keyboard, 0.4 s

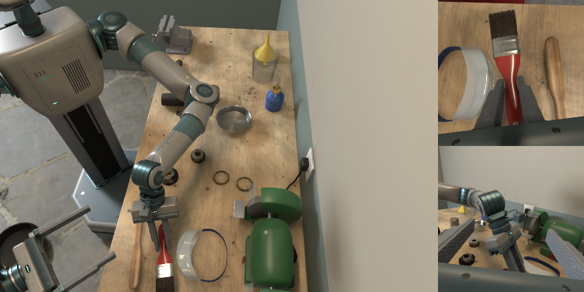R -299 730 257, 80 7 60, 59 10 -80, 128. L -176 952 294, 7 88 -46, -99 0 -14, 23. Camera 1034, 0 82 58, 100 0 0

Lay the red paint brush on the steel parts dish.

L> d31 r21 w78 e1 x23
